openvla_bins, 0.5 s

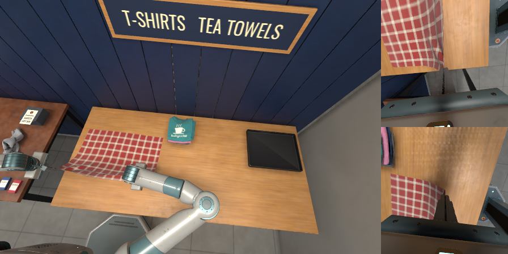R -260 296 1004, -2 35 94, -11 93 -35, 2. L -772 241 1011, -2 35 94, -10 93 -35, 2. Base. Camera 1970, 4 -47 -88

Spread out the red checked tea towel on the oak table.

126 153 116 105 125 129 0 125 153 116 104 125 128 0 128 128 128
